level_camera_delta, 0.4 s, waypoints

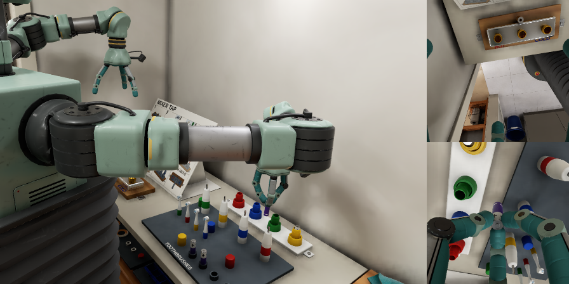R 185 458 823, -1 100 0, -91 -1 -42, 9, tips 0 -14 145, 11 7 145, -9 5 145. L -331 255 1212, 0 100 0, 85 0 -52, 142, tips 0 82 147, 71 -41 147, -71 -41 147. Base. Camera 593, 2 34 94, 100 -7 0

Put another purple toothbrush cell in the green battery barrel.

R539515547501500499491t500509496i489492493m510495494 L500500500500500500500 B500500500
